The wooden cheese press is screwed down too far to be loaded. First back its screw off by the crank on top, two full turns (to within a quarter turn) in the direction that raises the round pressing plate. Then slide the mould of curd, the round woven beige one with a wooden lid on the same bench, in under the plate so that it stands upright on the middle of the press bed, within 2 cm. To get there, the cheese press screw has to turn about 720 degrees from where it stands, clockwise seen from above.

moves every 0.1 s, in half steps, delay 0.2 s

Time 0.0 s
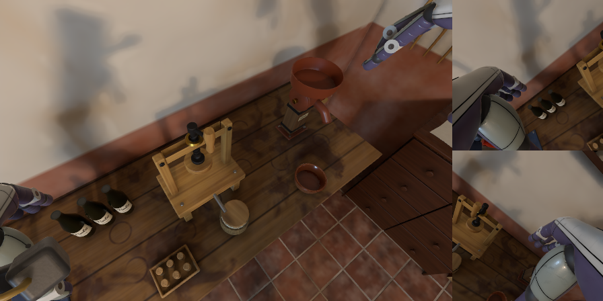C557 R557544304500600500443500582093t515490622i521603619m504605623r487605619l472601598e628552263 L450567263500600500557500418093t515510622i521397619m504395623r487394619l472398598e452566176

hold
R499502501499498510500t500504500i500497501m500496500r500496500l500498501
R495508503497496524500t500507500i500494502m500493500r500493500l500495503
R493514505495494533500t500510500i500491503m500490500r500490500l500493504 L501498499
R495516506492494536500t500511500i500490503m500489500r500490500l500494503
R493516505492494536500t500511500i500489502m500489500r500489500l501493503 L501498499
R489516503494494537500t500511500i500489501m500489500r500489500l501492503
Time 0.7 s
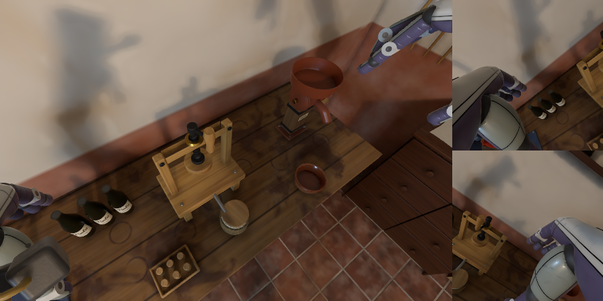C557 R555547305482598497441492580083t515498622i521596621m504597623r488597620l472596602e633557265 L450567263500600500557500418093t515510622i521397619m504395623r487394619l472398598e452566176

R489518506494496537500t500510500i500489501m500489500r500489500l501491503
R491518508492496536500t500507500i500490500m500489500r500489500l500490503
R489518506491494535500t500506500i500495500m500495500r500496500l500491502
R488520505491496535500t500505500i500497500m500495500r500496500l500498501
R486522506489496536500m500499500r500497500l500497501
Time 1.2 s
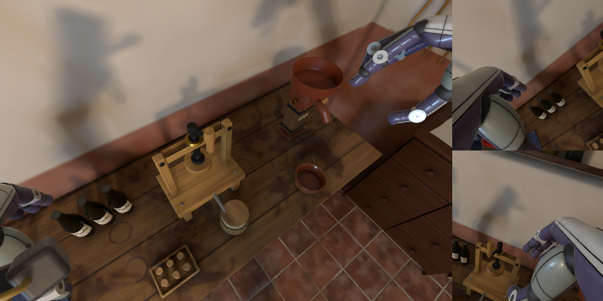C557 R551551307451586489443477579052t515513622i521580623m504580623r488580620l472583606e643570266 L450567263500600500557500418093t515510622i521397619m504395623r487394619l472398598e452566176

R486522506489496536500t501506498i500492499m500495499
R486522506489496536500t500497500i500498500m500499500l500501500
R483524507489496536500t500499500m500499500l500499500
R482526508488496535500t500503500i500499500m500499500
R482526508486498533500t501521495i499489499m500494499
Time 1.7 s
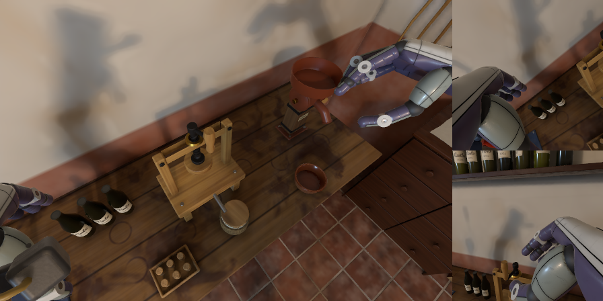C557 R546556308426564479449466579042t515518622i521575623m504576623r488577620l472580607e651582264 L450567263500600500557500418093t515510622i521397619m504395623r487394619l472398598e452566176

R479528508486498533500t500501500i500501500m500501500l500501500
R476530508486498533500i500504500m500502500l500499500
R475534510484500534500t499490502l500499500e504522498
R472536510482502532500l500499500
R467540510481504531500
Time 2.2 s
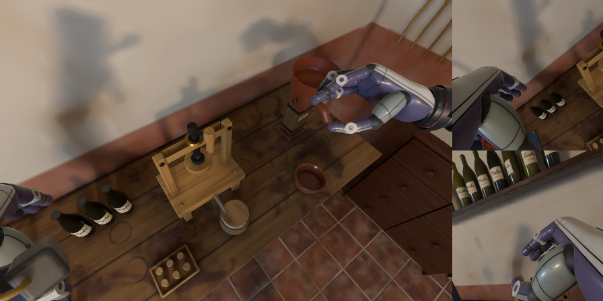C557 R540563311411534471459462583039t515521621i521575623m504576623r488577620l472579607e655591263 L450567263500600500557500418093t515510622i521397619m504395623r487394619l472398598e452566176

R462544512479506530500
R455550514477512525500 L500500500
R450556514477516520500 L499500499
R450548509482520514500
R458540508486522504500 L500498497
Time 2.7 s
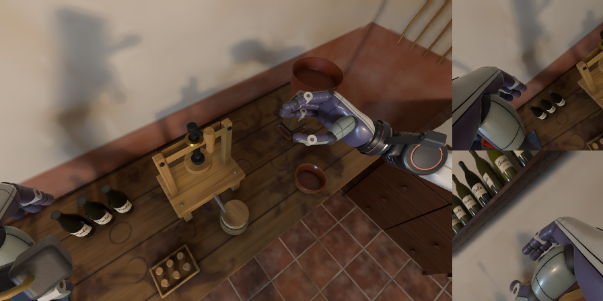C557 R529575315403504475475470592042t515519622i521576623m504576623r488577620l472578607e652598265 L450568264500600500557500418093t515510622i521397619m504395623r487394619l472398598e452566176

R466534508489524498500
R468536509491526492500
R465538509494530486500e458440514
R464534508496532480500e448430513
R466530505500530479500e443432511
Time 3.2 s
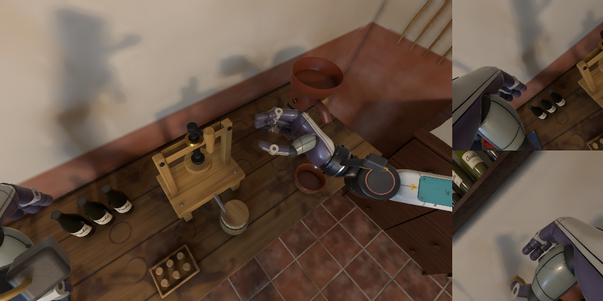C557 R519585317400500493494480598042t515519622i521576623m504576623r488577620l472578607e644589270 L450567263500600500557500418093t515510622i521397619m504395623r487394619l472398598e452566176

R480520504500522484500e458450505
hold
R500500500
R501500499
hold
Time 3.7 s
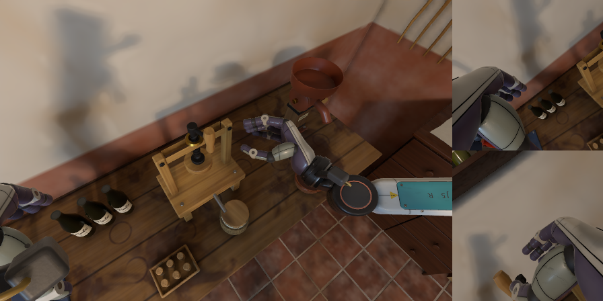C557 R512591320402513515512481597042t515519622i521576623m504576623r488577620l472578607e633575272 L450567263500600500557500418093t515510622i521397619m504395623r487394619l472398598e452566176

hold
hold
R501498499
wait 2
R459506504499502501500
R418514511497504503500t500502500i500499500m500499500r500497500l500492501
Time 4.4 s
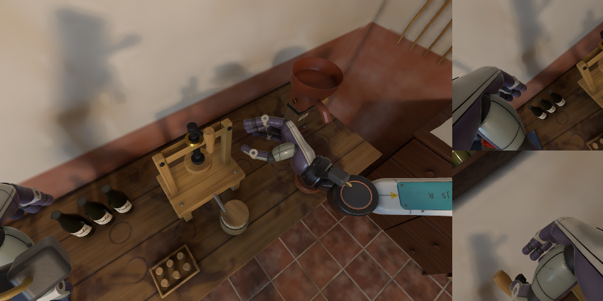C557 R513592320402513515512481597042t515519622i521576623m504576623r488577620l472578607e633575272 L450567263500600500557500418093t515510622i521397619m504395623r487394619l472398598e452566176

R402516512t500505500i500496500m500495500r500494500l500488501
R411510510t500508500i500492500m500492500r500491500
R428504509t500510500i500490500m500490500r500490500
R440506511t500510500i500490500m500490500r500494500l501497500
R451506510t501507498i500497500m500500499r500500499l500503500
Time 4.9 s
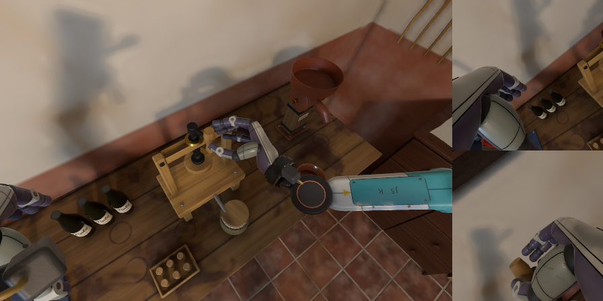C557 R494594322402513516514482598034t515523622i521572623m504572623r488571620l472568608e614575276 L449568263500600500557500418093t515510622i521397619m504395623r487394619l472398598e452566175

R456504501t502519491i500492497m500499498l500503500 L499500499
R438498485t505535481i499481494m500491496r500501500l500502500e434488493 L501498496
R414496477t505534480i499477492m500486496r500496500l500497500e405476483
R393498482t503521488r500493500l500493500e391488478
R387498498t502511495i500485496m500496500r500496500l500497500
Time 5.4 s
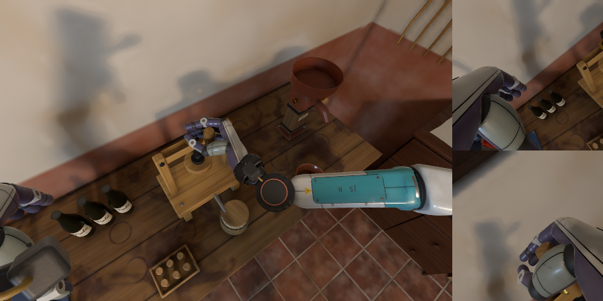C557 R479596323402512516514483597000t517547614i521559621m504564621r488567619l472569608e597574277 L450567263500600500557500418093t515510622i521397619m504395623r487394619l472398598e452566176

R392500522t501504498i500489497m500500501r500499500
R403498543t498479508i501504501m500508504
R425498557t498478508i500505501
R449498567t498478508
R472500550
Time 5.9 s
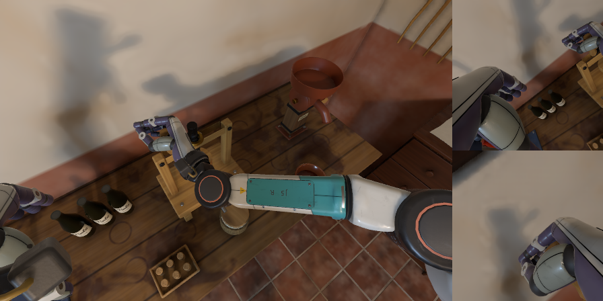C557 R451595327402512516514482597000t516549615i521558622m504556620r488562619l472565608e568578270 L450567263500600500557500418093t515510622i521397619m504395623r487394619l472398598e452566176

R493498523
Ri500499500
Rt501501500
Rt501503500
Rt501505500i499499500
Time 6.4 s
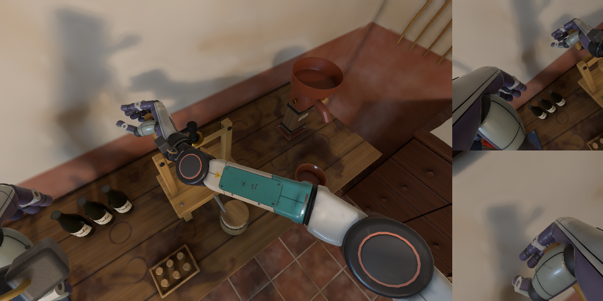C557 R443595336402513516514483597021t514527623i522564623m504562623r488562619l472565608e556585264 L450567263500600500557500418093t515510622i521397619m504395623r487394619l472398598e452566176

Rt501505500
R502498504t501505500
Rt501504499
Rt500503499
hold
hold
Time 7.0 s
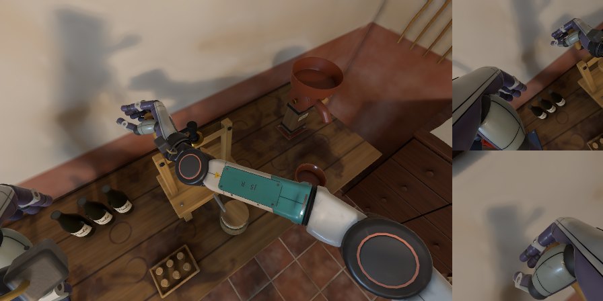C557 R443595336402512517514482597014t516533622i521562623m504562623r488562619l472565608e555586264 L450567263500600500557500418093t515510622i521397619m504395623r487394619l472398598e452566176

R509498526
R517496550
R538496563
R553496563
R572494569t499501499
R583496569t499502499
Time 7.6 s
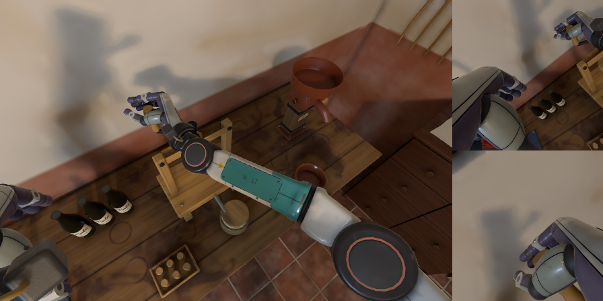C557 R447595344402513516514482597014t516533622i521562623m504562623r488562619l472565608e554589264 L450567263500600500557500418093t515510622i521397619m504395623r487394619l472398598e452566176

R592496568
R596494564t499505498
R605494548t499507497 L503498500
R609492527t499509497i500496499
R609492498t499510497
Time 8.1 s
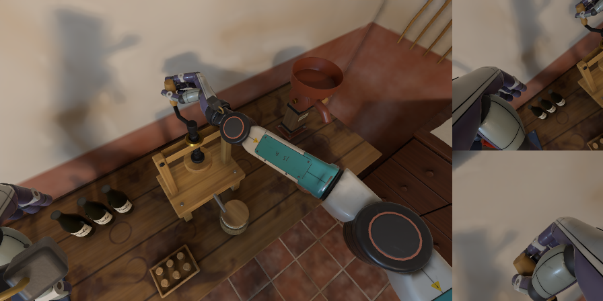C557 R465594360402513516514483597020t515528623i521565623m504562623r488562619l472565608e566593271 L449568263500600500557500418093t515510622i521397619m504395623r487394619l472398598e452566176

R602492470t500509498m500499500r500497500l500497500
R588494439t502514496i500495499m500497499r500495500l500494500
R573494418t502519493i500492498m500496498
R544496405t502520492i500489497m500496498
R512496399t500516494
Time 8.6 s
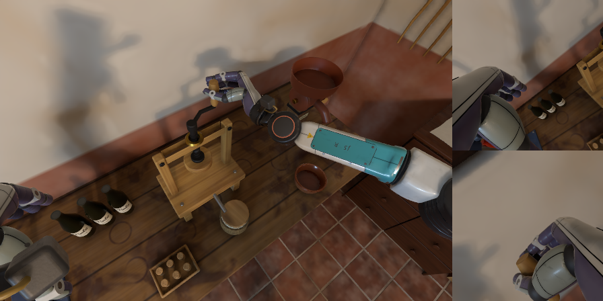C557 R493593358402512517515483597016t515531622i521562622m504561623r488560619l472562608e600582279 L450567263500600500557500418093t515510622i521397619m504395623r487394619l472398598e452566176

R477496405500498500500t499512496i500491498m500499500
R448494411t499507498i499493499
R423494421t499502500r500499500
R405496432t500498501i500497499l500499500
R398498447t500500501m500499501r500497500l500497500
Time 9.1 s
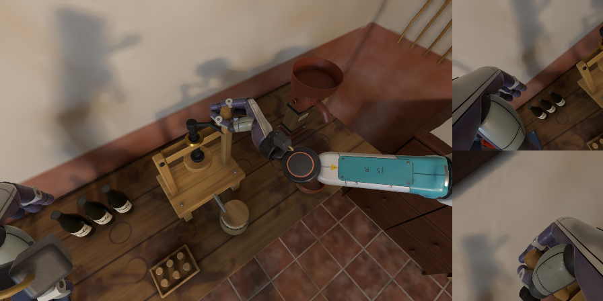C557 R493592335402512517515483597001t516542619i521559622m504558621r488558619l472559608e609573276 L450567264500600500557500418093t515510622i521397619m504395623r487394619l472398598e452566176

R394498460t500491503i501507502m500504502r500506500l500508500
R391498475l500506500
R386498493i500505501m500504501r500506500l501506500
R387498512
R397498532t500498500
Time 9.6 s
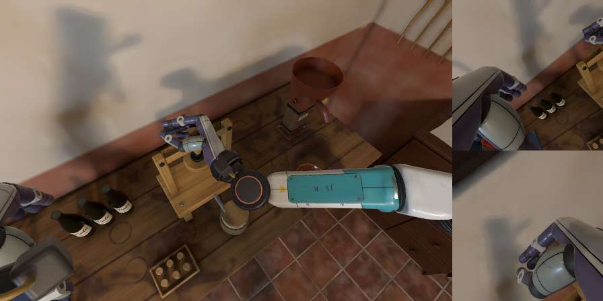C557 R469592323402512516514483598006t515538621i521559622m504559623r488559619l472561608e585571274 L450567263500600500557500418093t515510622i521397619m504395623r487394619l472398598e452566176

R422498543t500499500
R443500546
R457500545
R483500546
R507500549
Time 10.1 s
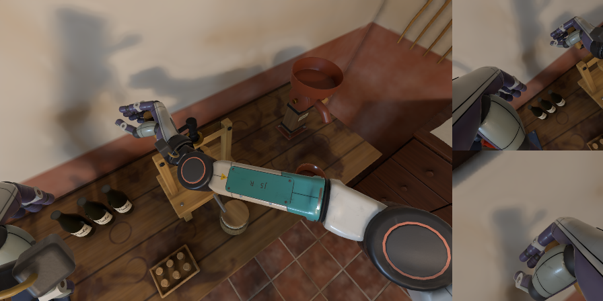C557 R444591333402512516514483598014t515533622i521562623m504562623r488563619l473564608e558581265 L450567264500600500557500418093t515510622i521397619m504395623r487394619l472398598e452566176

R540500560
R569496570
R585494576t500501500
R591494578
R595496571t499504499
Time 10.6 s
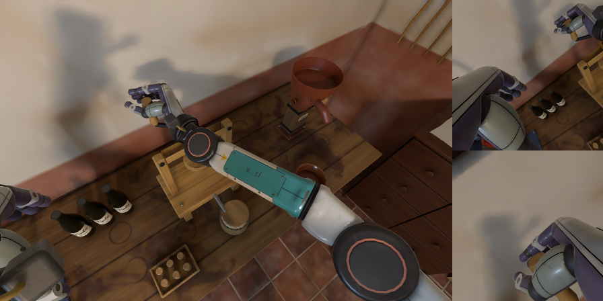C557 R449591347402513516513483598016t516531622i521562623m504562623r488563619l473564608e554589264 L450567263500600500557500418093t515510622i521397619m504395623r487394619l472398598e452566176

R602496563t499505499
R609494549t499507499 L504498498
R614492529t499509498i500496500e622470544 Le500500500
R609490498t499510497i500496499e635454534
R601492467t499510496i500496499e640448520
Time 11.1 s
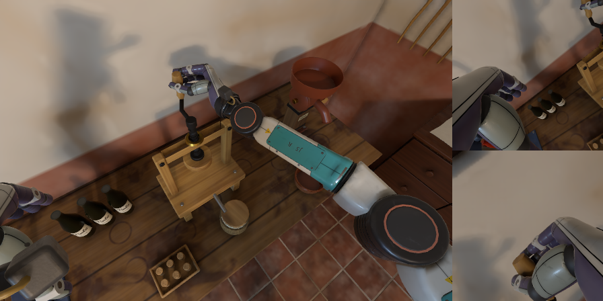C557 R473590364402513516514483598021t516527624i521565623m504563623r488563619l473564608e572590274 L450568264500600500557500418093t515510622i521397619m504395623r487394619l472398598e452566176

R590494435t500511496i500496499e632442505
R570494412e614442492
R535496395t499510497i499493499e579452487
R495496388t499510497i499492499
R457496398i499490498
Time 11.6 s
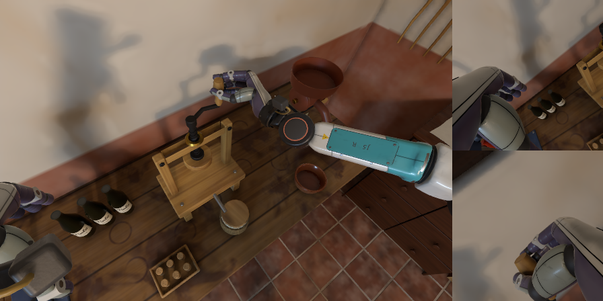C557 R497589354402512517515483597019t515531622i521566623m504563624r487563619l473564608e606576277 L450568264500600500557500418093t515510622i521397619m504395623r487394619l472398598e452566176

R427496411i500491498
R409498427t501499501
R410496442t501494502
R444496466t501493502i500499500
Ri500501500
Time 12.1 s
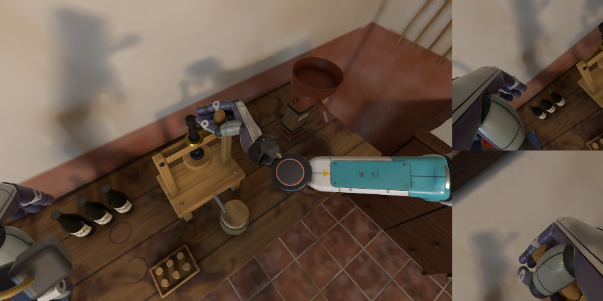C557 R485588329402512516514483598005t514540620i521558622m504562623r487563619l473564608e602567274 L450567264500600500557500418093t515510622i521397619m504395623r487394619l472398598e452566176

R500500500i500502501
Ri501503500
hold
Ri500501500
R499498499i500501500
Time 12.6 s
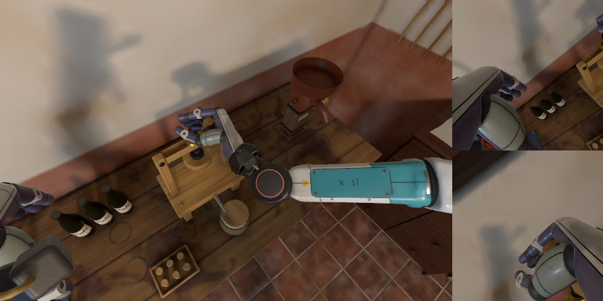C557 R478588325402512516514483598012t515534622i521559622m504562623r487563619l473564608e595566274 L450567264500600500557500418093t515510622i521397619m504395623r487394619l472398598e452566176

R497498497
hold
Ri500501500
hold
hold
